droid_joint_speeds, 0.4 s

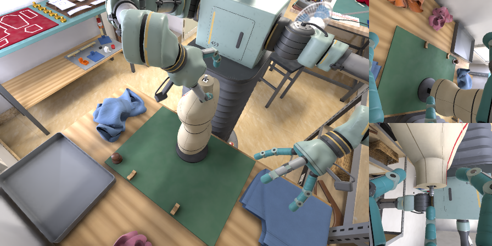R joints 107 1 -89 59 -84 138 -26, 398 72 429, -67 17 -72, -57 -73 36, 84, tips 0 -50 146, 44 25 147, -43 25 146. L joints 93 88 -89 123 -105 50 -8, 487 355 308, 66 -40 -64, 54 -34 77, 142, tips 0 88 143, 76 -43 144, -76 -43 144. Torso joints 375. Base. Camera 758 234 767, -50 -29 -82, -57 82 6

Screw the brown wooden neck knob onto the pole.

[0.14, 0.02, -0.42, -0.34, -0.25, 0.34, -1.00, 0.41, 0.000, 0.000, 0.003, -0.002, 0.000, 0.000, -0.001, -0.002, -0.001, 0.00, 0.00, 0.00, 0.00, 0.00, 0.00, 0.00, 0.00, 0.000, 0.000, 0.000, 0.000, 0.000, 0.000, 0.000, 0.000, 0.000, 0.000, 0.000, 0.000, 0.000]
